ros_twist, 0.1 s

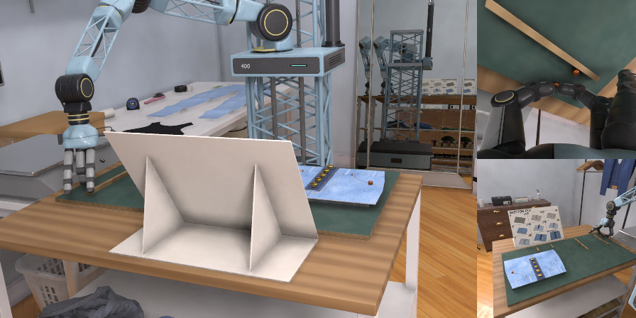R 811 -300 24, 11 6 -99, 84 52 13, 3, tips 0 -15 159, 30 115 165, 0 11 160, -30 115 165. Base. Camera 1952 777 520, -86 -43 -29, -43 90 -7

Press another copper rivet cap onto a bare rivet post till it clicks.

twist: {linear: {x: -0.004, y: 0.004, z: 0.055}, angular: {x: 0.00, y: 0.00, z: 0.00}}
gripper: {position: 0.000}
thumb: {thumb_x: 0.000, thumb_y: 0.000, thumb_z: 0.000}
index: {index_x: 0.000, index_y: -0.027, index_z: 0.015}
middle: {middle_x: 0.000, middle_y: 0.000, middle_z: 0.000}
ring: {ring_x: 0.000, ring_y: -0.024, ring_z: 0.012}
cmd_vel: {linear: {x: 0.000, y: 0.000}, angular: {z: 0.00}}
